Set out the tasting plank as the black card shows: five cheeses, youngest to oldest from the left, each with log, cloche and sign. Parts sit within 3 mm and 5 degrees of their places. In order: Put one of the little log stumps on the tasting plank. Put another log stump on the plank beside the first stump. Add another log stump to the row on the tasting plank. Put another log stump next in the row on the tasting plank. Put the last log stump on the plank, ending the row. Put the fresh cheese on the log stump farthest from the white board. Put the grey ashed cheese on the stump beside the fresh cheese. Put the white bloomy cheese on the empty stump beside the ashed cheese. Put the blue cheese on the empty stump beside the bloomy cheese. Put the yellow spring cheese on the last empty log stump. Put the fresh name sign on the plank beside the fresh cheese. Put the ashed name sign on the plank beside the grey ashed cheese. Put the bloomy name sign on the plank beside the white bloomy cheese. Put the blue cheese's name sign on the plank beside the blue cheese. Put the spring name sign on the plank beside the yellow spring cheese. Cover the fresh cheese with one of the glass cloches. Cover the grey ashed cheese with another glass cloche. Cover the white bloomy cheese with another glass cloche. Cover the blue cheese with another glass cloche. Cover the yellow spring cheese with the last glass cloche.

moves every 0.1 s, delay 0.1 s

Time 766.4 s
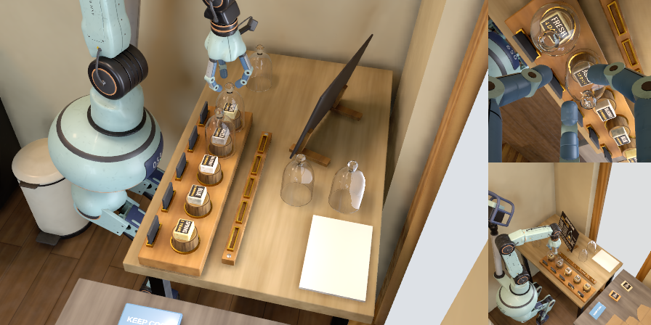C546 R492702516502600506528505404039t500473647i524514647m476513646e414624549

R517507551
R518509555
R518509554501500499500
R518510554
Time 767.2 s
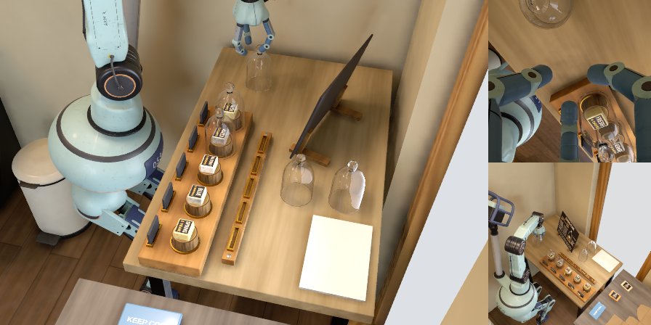C546 R508709563504600504528503404039t500473647i524514647m476513646e425624536

R512511536
R508513524
R505511515
R502506506
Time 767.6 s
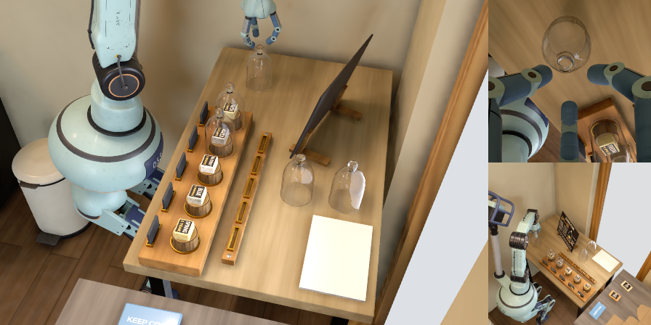C546 R512714575504600504528503404039t500473647i524514647m476513646e433625538

hold
hold
hold
R501502501
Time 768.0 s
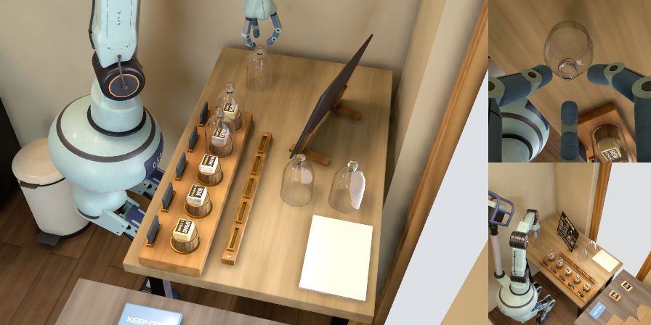C546 R512714575505600505528504404039t500473647i524514647m476513646e434625538

R501505502
R501510502
R500513502
R500514501
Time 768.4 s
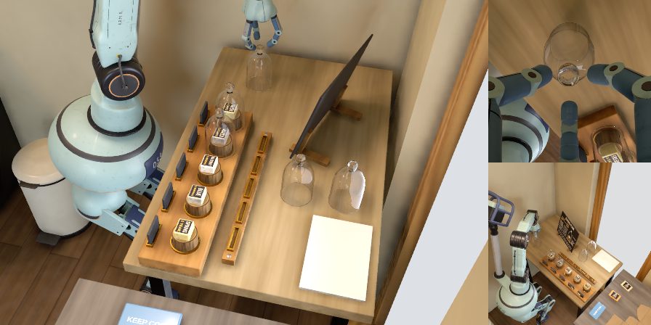C546 R513717576504600505528504404039t500473647i524514647m476513646e435625538

R500513500500500499500
R501510500
R500506500
R500503500
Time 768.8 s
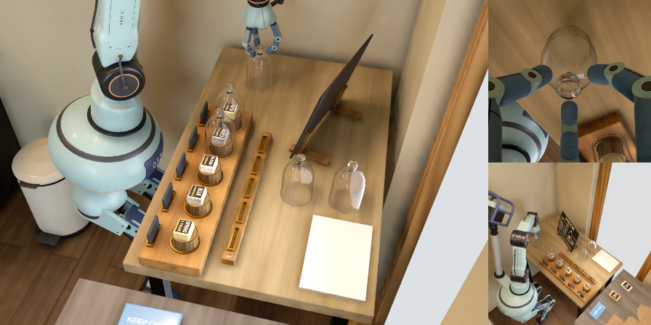C546 R513722576505600505528503404039t500473647i524514647m476513646e436626539

hold
hold
Rt500506500i495497500m505497500
Rt500512500i489494500m510494500
Rt500512500i489494500m510494500
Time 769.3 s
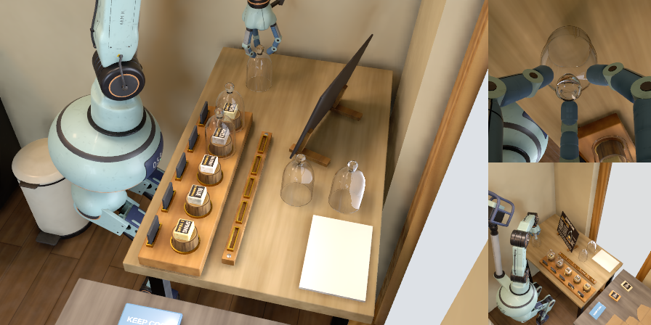C546 R513723576505600505528503404034t500476647i522512647m478512647e437626539

Rt500511500i490494500m510494500
Rt500502498i496498497m504498497
Rt500509493i488493491m512494491
Rt500515490i480489485m519489486
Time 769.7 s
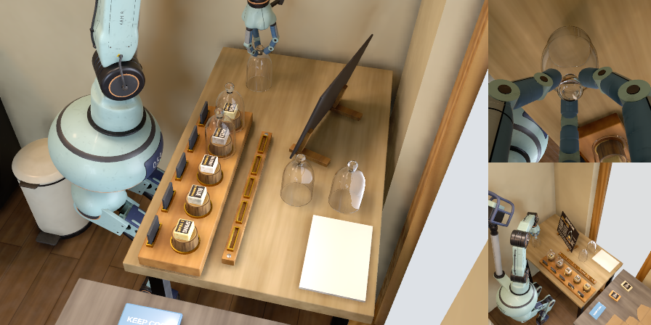C546 R513723576505600505528503404020t500483647i516509647m484509646e437626539

Ri481489488
R500497500t500514493i483489489m518490489
R500490499m518491489
R499482496
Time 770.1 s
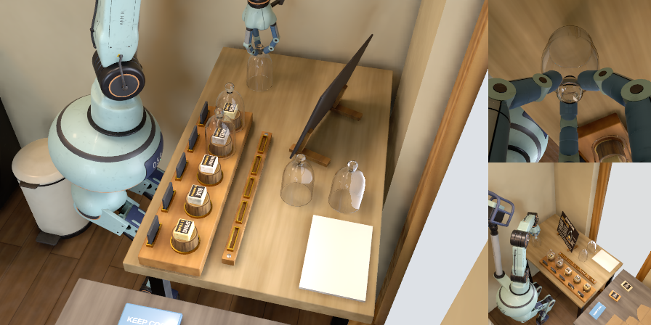C546 R513721576505600505528503404018t500483645i515509645m484508645e436626539

R497472488
R495465479
R493460471
R491457464
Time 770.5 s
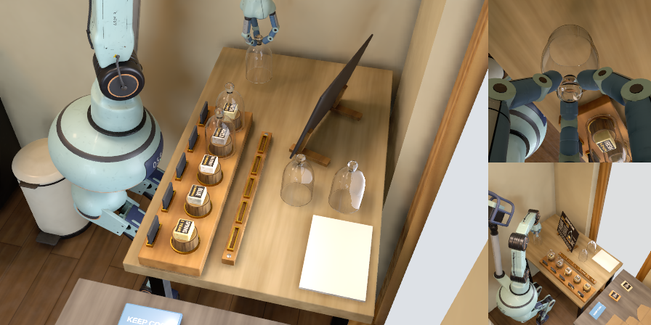C546 R511709569506600505528504404018t500483645i515508645m485508645e430625537

R491457461
R490459461
R489461459
R488464456i482492490m515489491
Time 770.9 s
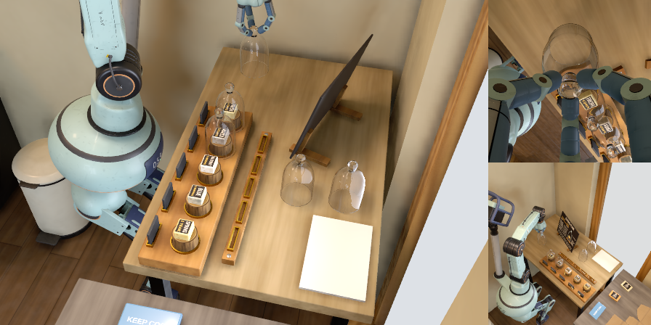C546 R507690552506600506528504404018t500483645i515507645m486509645e418624536

R487470454
R486474451
R484478448
R482484446
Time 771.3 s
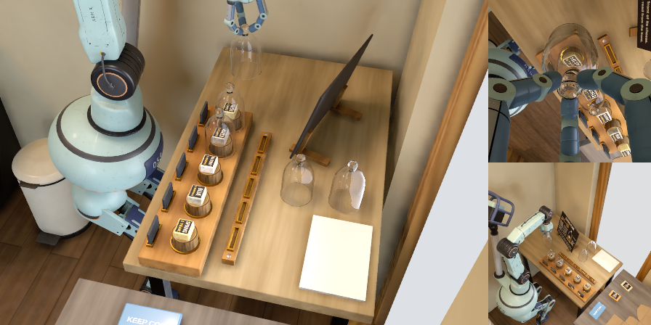C546 R500676528506600506528504404018t500483645i515508645m485509645e412624544

R481490444
R480494444
R481499444
R481503444m516488490
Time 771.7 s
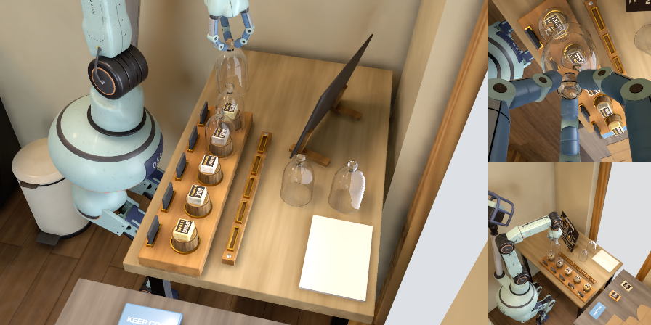C546 R492673507506600506528504404018t500483645i515508645m485509645e416624551

R481508445
R482513449
R485519456
R488525463
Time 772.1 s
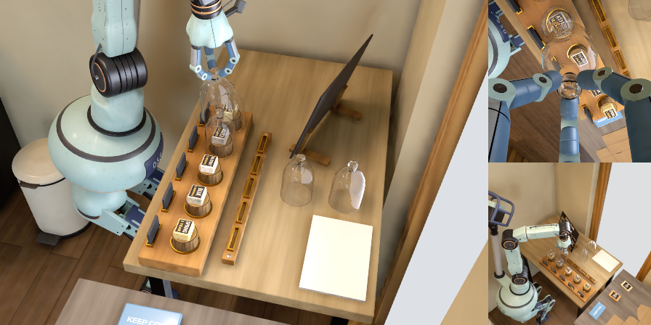C546 R483678482505600506528504404018t500483646i515508645m485508645e429625549

R491532472
R493537479
R496534488
R499525495
